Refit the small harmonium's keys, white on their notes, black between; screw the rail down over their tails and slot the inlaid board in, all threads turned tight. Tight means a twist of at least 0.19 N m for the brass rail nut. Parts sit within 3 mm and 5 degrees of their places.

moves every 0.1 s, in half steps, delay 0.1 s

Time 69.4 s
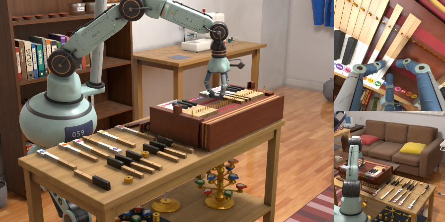C517 R553612695504600504431506428029t500482647i521513646m479513646e466526699

hold
Ri500499500
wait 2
R499478501t500493500
R494454497
R470436479
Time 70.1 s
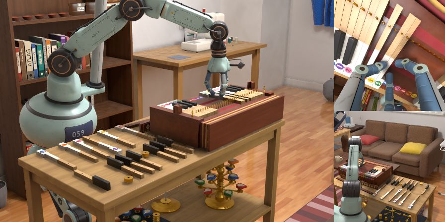C517 R552610695504600504431506428026t500483647i520511646m480512646e466525699

R442434457
R414458437500500503500
R398488428
R394510424
R394518424499500501500
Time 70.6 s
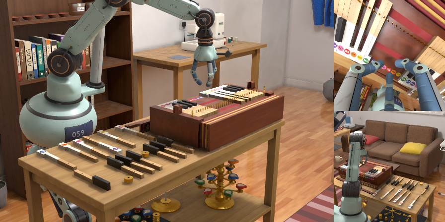C517 R535598683504600504431505428030t500478647i520511646m480512646e451510694

R394520424
R394520424
R396520424497500503500
R396520424
R395520425
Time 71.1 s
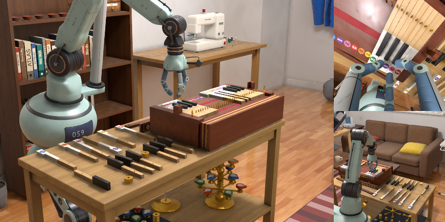C517 R506604662503600503431504428030t500478647i520511646m480512646e433500690

R394520424
R394520424
R396522424
R395522422497500503500
R395520422
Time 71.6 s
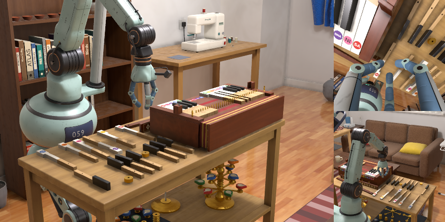C517 R476610642503600502431504428030t500478647i520511646m480512646e422496687

R395520422
R395522422
R396522424
R395522422497498503500
R395520422
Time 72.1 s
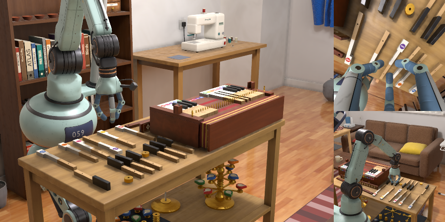C517 R447615621502600502431503428030t500478647i520511646m480512646e417497680

R393520421
R393522421
R398524422497500503500
R405536426
R417550437
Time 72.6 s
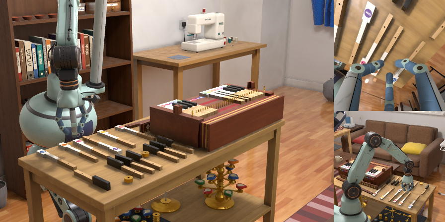C517 R418621601501600501432501427030t500478647i520511646m480512646e411502666

R450556460
R479550481
R497528495
R500510500
R500502500
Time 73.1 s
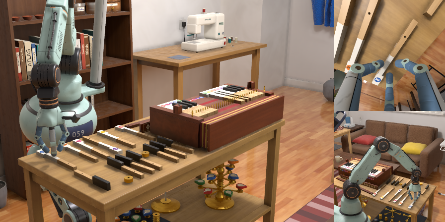C517 R406633592501600500432501427030t500478647i520511646m480512646e407510654

hold
hold
hold
R500512500
R499524501
R499528501
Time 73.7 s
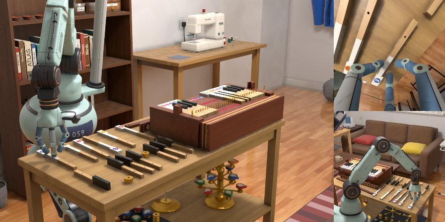C517 R406634592500600500432500427030t500478647i520511646m480512646e407511654

R500526500
R500516500
R500506500
hold
hold
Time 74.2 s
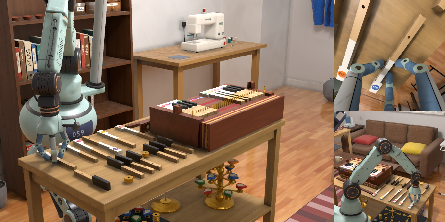C517 R405639592500600500432500427030t500478647i520511646m480512646e407513651

Rt500511500i493496500m506496500
hold
hold
Rt500507499i495497500m505497500
Rt500510497i494495499m506495499
Rt500513495i493493497m508493498
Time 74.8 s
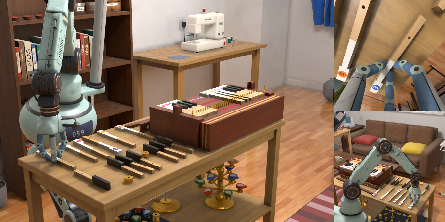C517 R405639592500600500432500427018t500485648i515510648m485510647e407513651

Rt500515493i493490496m508490497
Rt500516491i494489494m507489495
Rt500517489i496487494m505487494
hold
hold
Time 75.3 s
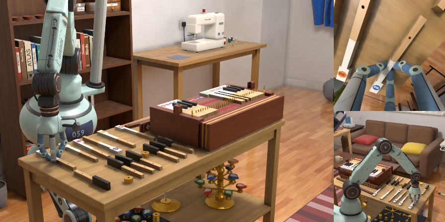C517 R405639592500600500432500427014t500486647i513509647m488509647e407513651

hold
R500482500
R500460500
R504430504
R513406509
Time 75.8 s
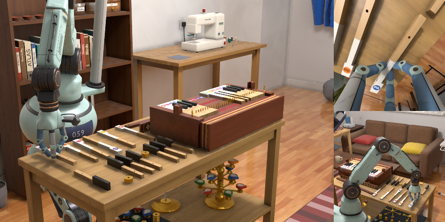C517 R406633592500600500432500427014t500486647i513509647m488509647e407511653

R531396522
R553398537
R571416550
R586434560
R593454567
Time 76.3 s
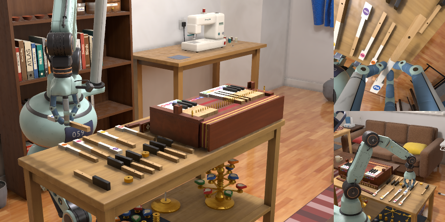C517 R419608601500600499432500427014t500486647i513509647m488509647e410499672

R599470569
R602482572
R603488573
R603494573
R605498572
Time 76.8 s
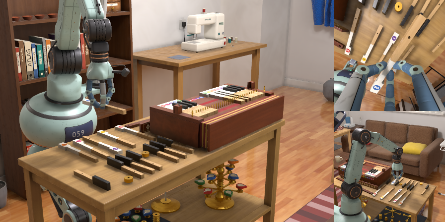C517 R446601620500600499432500427014t500486647i513509647m488509647e413494686

R605498572
R606498573
R606498573
R606498573
R606498573
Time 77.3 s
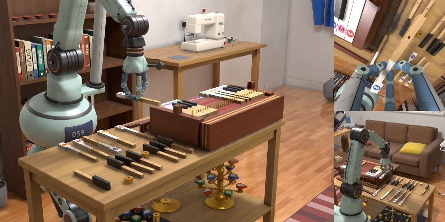C517 R475600640500600500432500427014t500486647i513509647m488509647e417494690

R606498573
R608498575
R606498573
R606500573
R605500575
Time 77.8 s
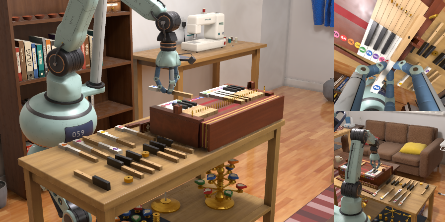C517 R503599660500600500432500427014t500486647i513509647m488509647e429498690

R603498573500500500500
R605498572
R606498573
R605500572
R597512568
